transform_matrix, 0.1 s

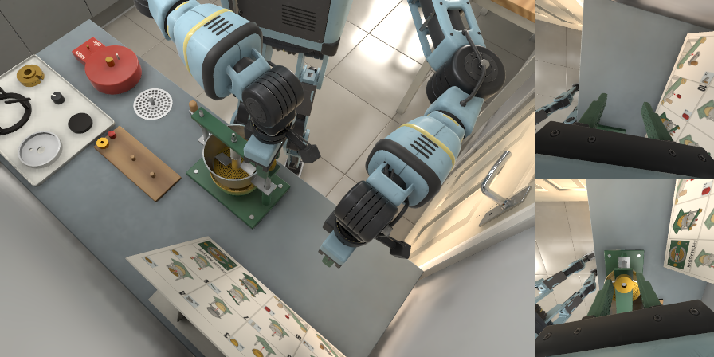R 494 124 224, 1 0 -100, 99 -15 1, 40. L 593 307 153, 0 1 -100, 93 -36 0, 60. Base. Camera 832 217 884, -42 -11 -90, -32 95 3
right matrix: 0.152 0.988 0.006 0.494 0.988 -0.152 0.003 0.124 0.004 0.006 -1.000 0.224; gripper: 0.040
left matrix: 0.365 0.931 0.000 0.593 0.931 -0.365 0.005 0.307 0.005 -0.002 -1.000 0.153; gripper: 0.060
base: 0.000 0.000 0.000

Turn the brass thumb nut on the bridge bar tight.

right matrix: -0.289 0.957 0.004 0.494 0.957 0.289 0.001 0.124 0.000 0.005 -1.000 0.223
